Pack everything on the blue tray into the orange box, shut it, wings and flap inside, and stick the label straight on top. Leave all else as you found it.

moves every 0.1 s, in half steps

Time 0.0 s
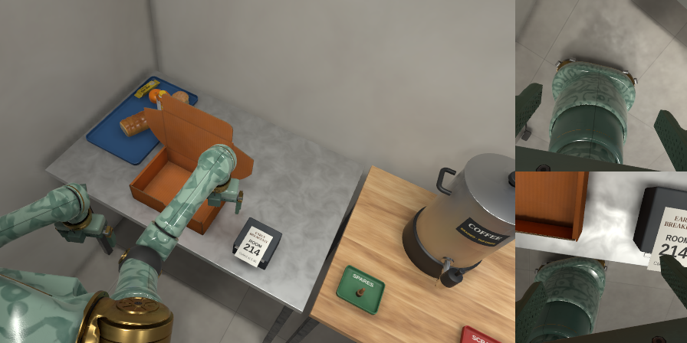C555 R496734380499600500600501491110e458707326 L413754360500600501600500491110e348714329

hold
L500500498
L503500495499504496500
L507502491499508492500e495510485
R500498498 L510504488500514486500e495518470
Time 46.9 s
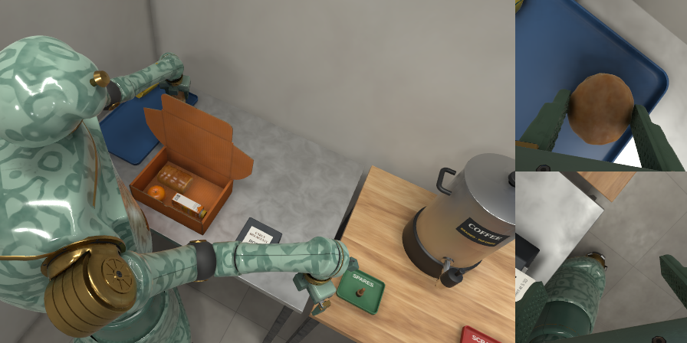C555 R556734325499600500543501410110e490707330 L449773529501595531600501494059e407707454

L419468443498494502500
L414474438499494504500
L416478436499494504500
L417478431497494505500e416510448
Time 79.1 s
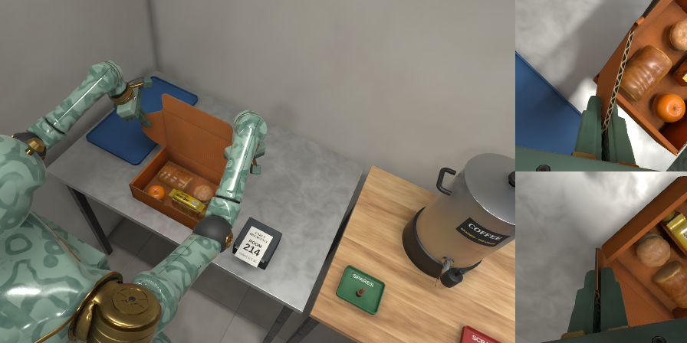C555 R513737415496600506413500451003e497708346 L438736456542591505511501401003e367714406

R483498493500536500500 L503500483498464500500
R483500493500536500500 L505500483498464500500
R481500493500536500500 L505500483500464500500
R481500493502536500500 L505500481500464502500
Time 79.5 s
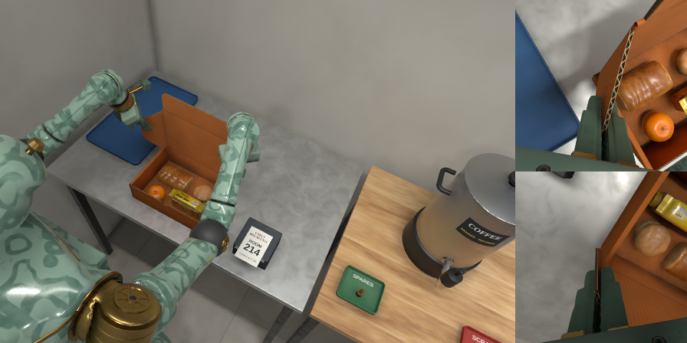C555 R509737414498600507403500477003e494711345 L439736452539590517539500408003e366718403

R481500495502536498500 L505500481500464502500
R481500495502536498500 L507500483500466500500e513516483
R479502496502536500500 L507502483500466500500
R479502496504536499500 L507502481500464500500
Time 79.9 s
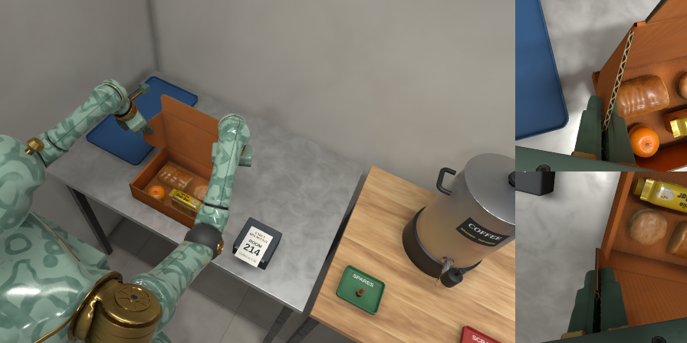C555 R505737413501600509400501504003e491714344 L440736449533590528562501422003e368721400

R479504496504536497500 L509504480502464500500
R479504496506534497500e483518493 L509504480502466500500
R477506496508534499500 L506506479502466498500
R477508494508534499500 L506508477502466498500
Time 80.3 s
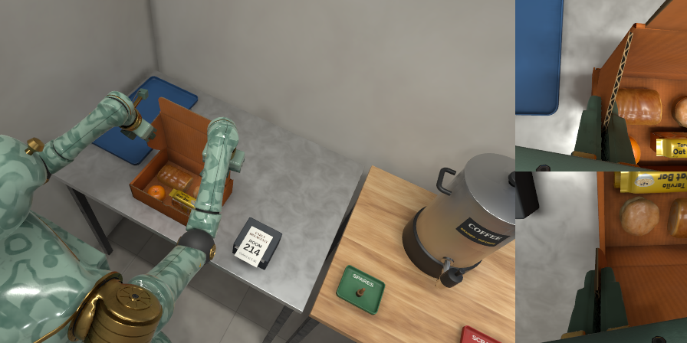C555 R500738412505599513405501531003e486719342 L442737445526589538582501442003e372724396

R476512490512532498500 L503512473501468496500
R476518488516528497500 L501518471503472493500
R474526480521522494500 L496526466507478491500
R475534474525514492500 L490532463508488490500
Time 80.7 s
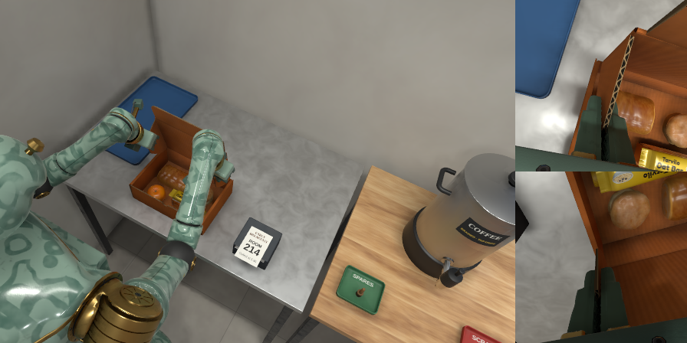C555 R495741409513596525414498551003e473728337 L442740439522585547592498462003e372730389

R481540471526504487507e445558428 L486540464509498492500
R487542470524494486500e479554414 L482542469511506494500
R494536475518488485500e497542423 L484538476510512500500
R497528482510486486500e498528443 L485528486509514505500
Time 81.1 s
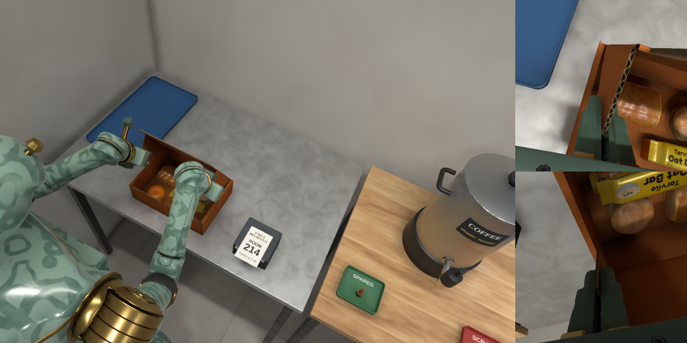C555 R493748403522587544413498549003e465739320 L439748432527579554591497459003e361735385

R498516490505490493500e499514472 L493516495505510505500
L498508498
hold
hold
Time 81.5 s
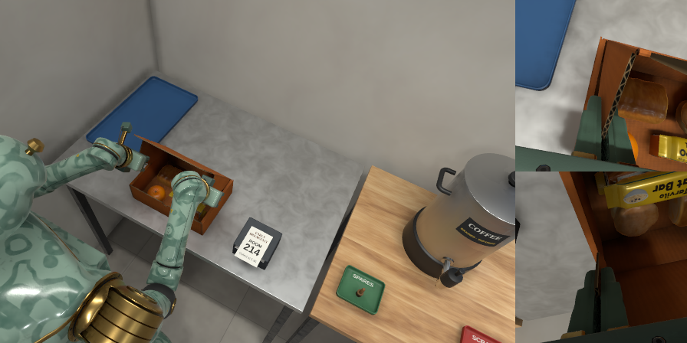C555 R493750402524585547411499546003e465741316 L438749431529578555589499455003e357735385

L502504500498502502527
hold
L500502502498500502500
hold
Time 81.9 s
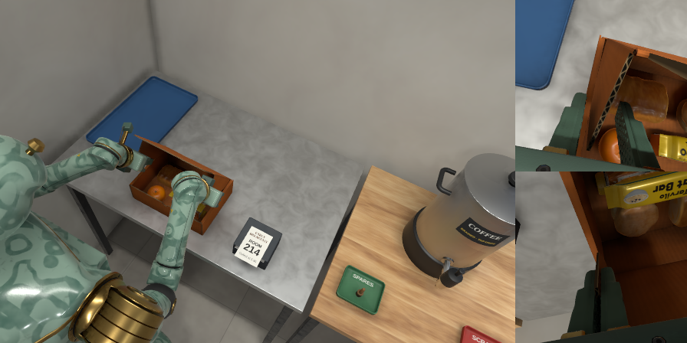C555 R493750402524585547411499546003e465741316 L438750432528579555589499455030e358735385

L495488493
L489472482
L482454469498500500500
L474436458494498499500e518512477
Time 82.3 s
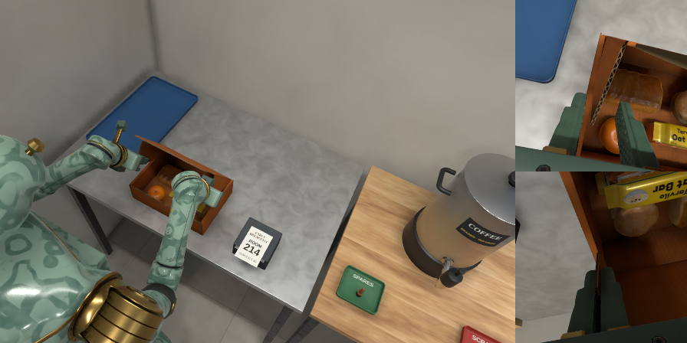C555 R493750402524585547411499546003e465741316 L435742426528580554589498455030e359736383

L472440468482496491504e526512475
L473462495462494482500e527508481
L474480513449492476504e520498500
L474482517445492475500e482480538
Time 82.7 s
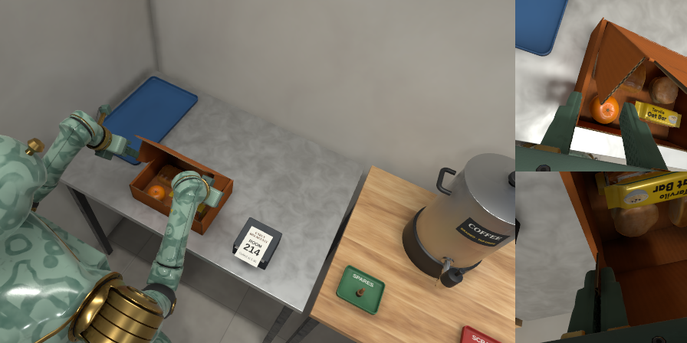C555 R493750402524585547411499546003e465741316 L429735425539587530589473463038e363737380

L474482517445492475503e452466561
L473480517445492475500e450466553
L476478514445492475503e462474537
L482476513445492475500e470478528
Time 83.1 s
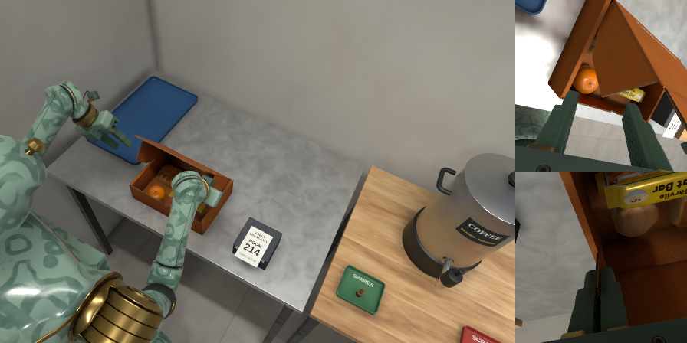C555 R493750402524585547411499546003e465741316 L424730429555583497582445486044e354731390

L489476508445492475500e479482520
L500476502447492475500e488488514
L510476498447492475500e497494507
L515476495447492475500e504498501
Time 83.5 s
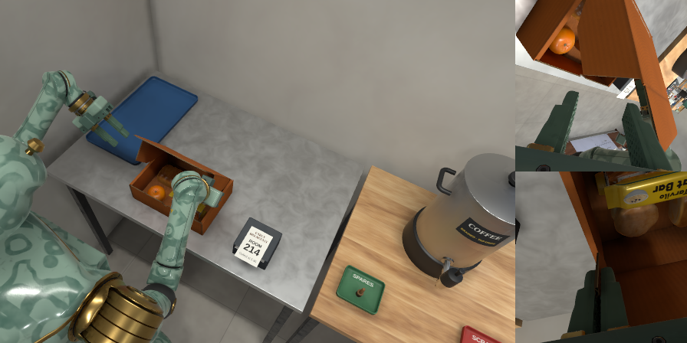C555 R493750402524585547411499546003e465741316 L424725429571564470570430517044e351728394

L517474495447492475500e508502499
L519474495445492475500e511506494
L520474497447492475500e512508490
L518474497447492475500e514512485
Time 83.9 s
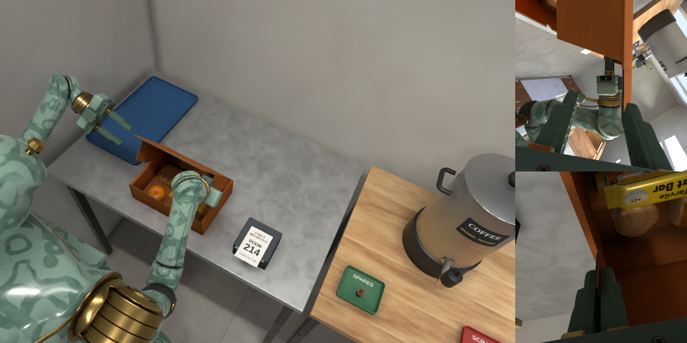C555 R493750402524585547411499546003e465741316 L428719428583532455553432550044e353729393

L518474497447492475500e517516483
L518474499447492477500e521518478
L527478493458492481496
L543488480478496488500
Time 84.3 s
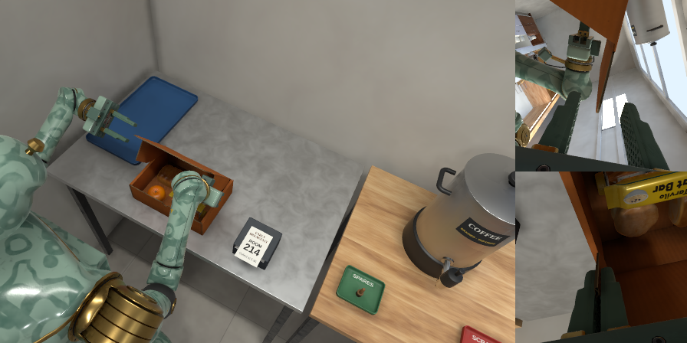C555 R493750402524585547411499546003e465741316 L434714427589502454540445574040e358732389

L548494473491498495496
L543498476
L528500485500500500496
L511500494
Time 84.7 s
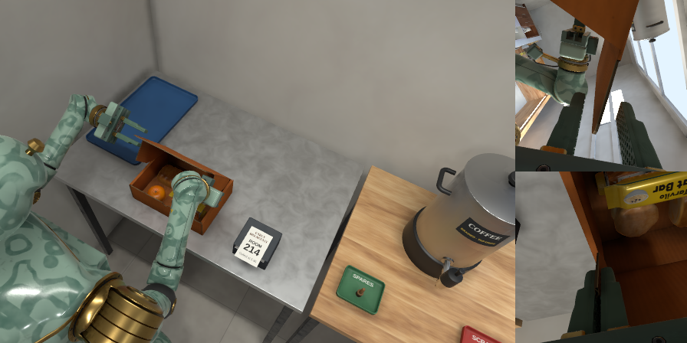C555 R493750402524585547411499546003e465741316 L442714423589500454539446575032e364734385

L502498498500500500496
hold
L500500500500500500496
hold
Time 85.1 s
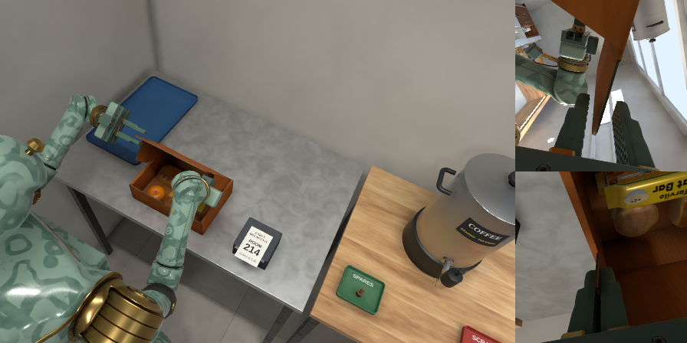C555 R493750402524585547411499546003e465741316 L442714423589500454539447575024e364734385

L500500500500500500496
hold
L498498500500500500496
hold
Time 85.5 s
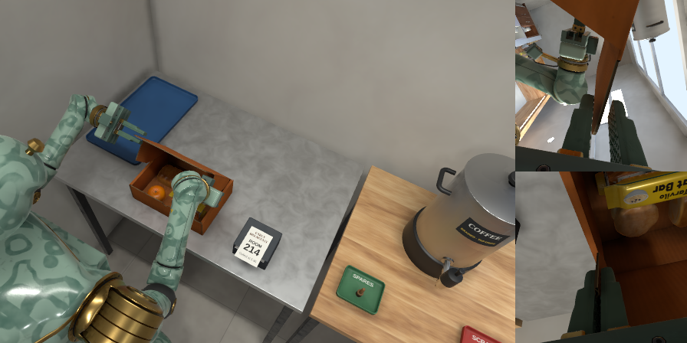C555 R493750402524585547411499546003e465741316 L442714423589500454539447575016e364734385

L500500500500500500496
hold
L500498498500500500497
hold
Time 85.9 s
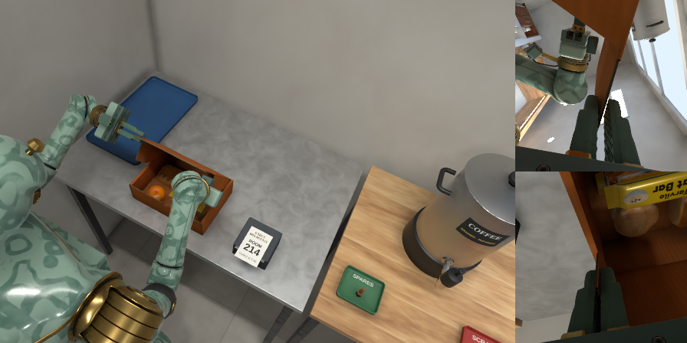C555 R493750402524585547411499546003e465741316 L442714423589500454539447575008e364734385

L500500500500500500497
Le508500497
L500500500500500500497
hold
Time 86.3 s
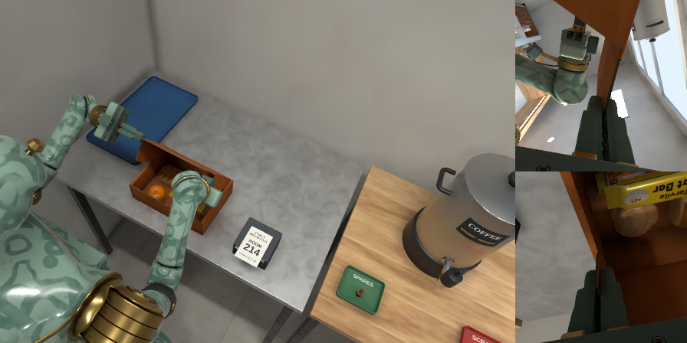C555 R493750402524585547411499546003e465741316 L442714423589500454539447575002e364734385

hold
L500500500500500500506
hold
hold
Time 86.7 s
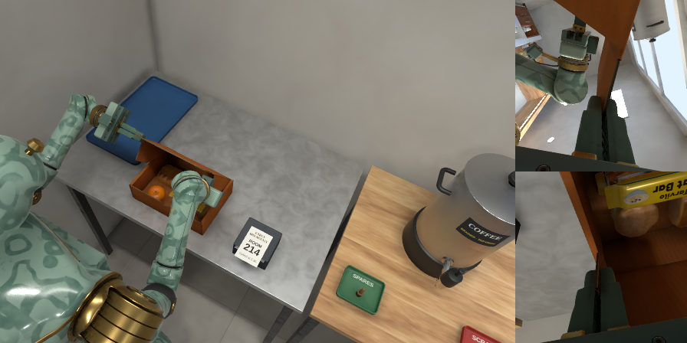C555 R493750402524585547411499546003e465741316 L442714423589500454539447575003e364734385

hold
hold
R498504500498498500527
hold
hold
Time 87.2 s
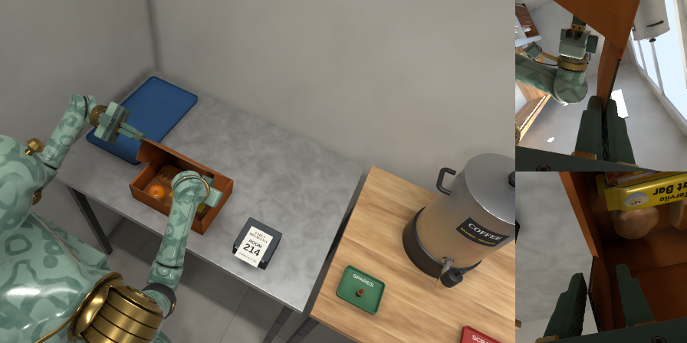C555 R492750402523585546411499546030e465741316 L442714423589500454539447575003e365734385

hold
R497488494
R491470483
R489448470
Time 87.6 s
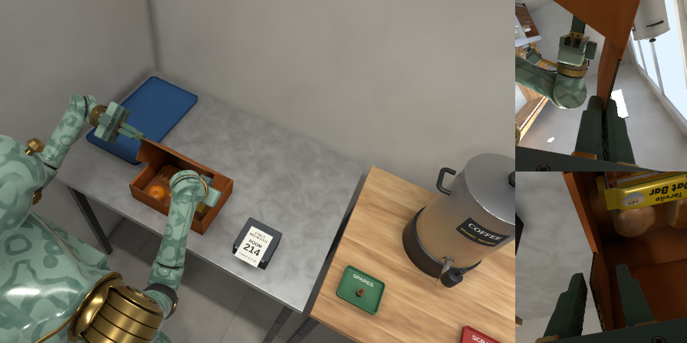C555 R491746399523585546411500545030e466741316 L442714423589500454539447575003e365734385

R491432459
R514438453498500500500 L497504496508500497500
R555466452 L494508491519500491500
R578486472497504507496 L493512485526500485500
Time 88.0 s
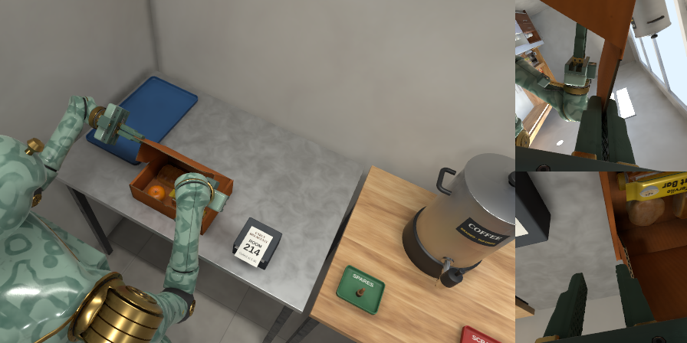C555 R498736390523586546411499546029e477741315 L441715422589500454536438570003e365735384

R577498511493508516500 L491516483529500483500
R563502548490512522496 L491518483533500482500e509514472
R545504571489514528500 L491518485535500482500e514512473
R533504584489516530496 L493520485535500480500
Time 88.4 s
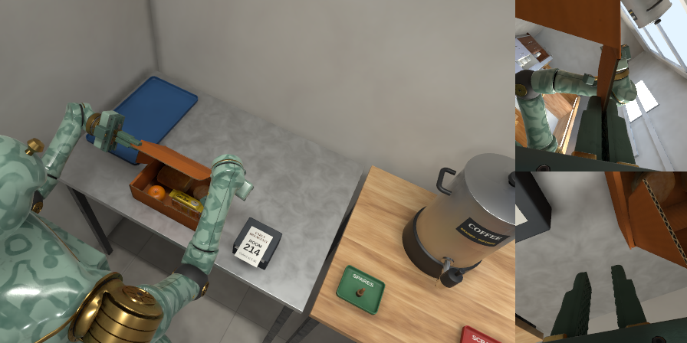C555 R511736401510592537417487554018e484733327 L439718418589500454527419552003e366738379

R526504589489516530500 L494520487535500480500
R508504590491516528496 L494520489535500482500
R481504589490516526500 L496520490535500482500
R449506578492512524496 L496522490535500480500e517506481
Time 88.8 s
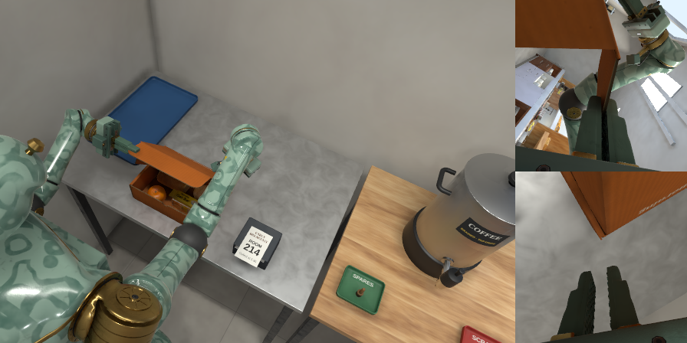C555 R509738420493596528428476565009e482717346 L438723416589500454515406529003e367740374

R420506565493510519500 L496524490535500480500e519506480
R406506553497508515497e462474527 L497522492535500482500e516504485
R403506549496508513500e469480520 L499522494535500482500e516502487
R405508547496508513497e473476519 L499522496535500480500e516500489
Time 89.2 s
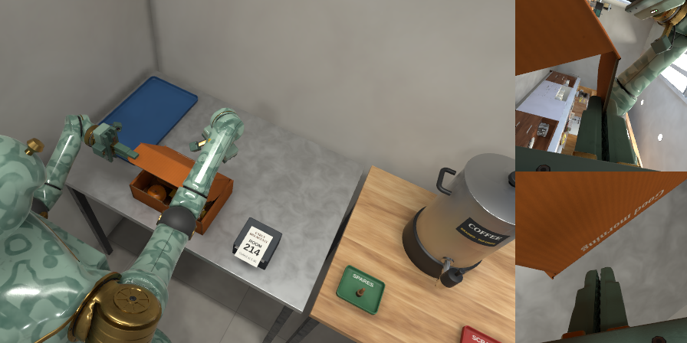C555 R489739431483596524435471571000e475709353 L437727414589500454502400503003e371740371

R403506547496506513500e466468524 L500524498535500480500e516500489
R403506547496506513500e462460527 L500522498535500482500e517500491
R403506547496506513500e474454525 L500522500533500482500e517498493
R411510536496506513500e487468517 L502522502533500482500e510498498
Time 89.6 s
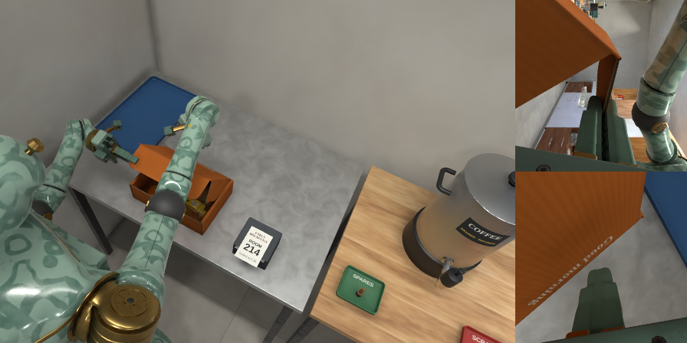C555 R468741441475595521441468574000e468700358 L437732414589500453488403477003e374740369

R425520513497506509500e490498502 L503522504533500482500e502500502
R446528495499504506500e488526490 L505522503533500482500e504498501
R469528483 L505520505533500482500
R485520482 L505518507532500484500e505498503
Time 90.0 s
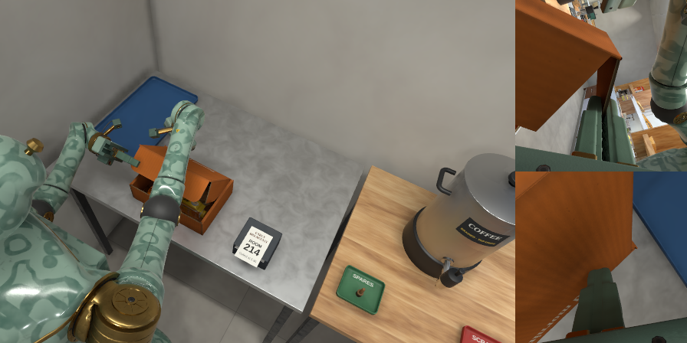C555 R458746439472594521445467576000e465703357 L438736415588500453475415454003e376740370

R494510491 L505516507528498485500e501498504
L503510504519500491500
R500500500 L502506502
L502502502502500500500
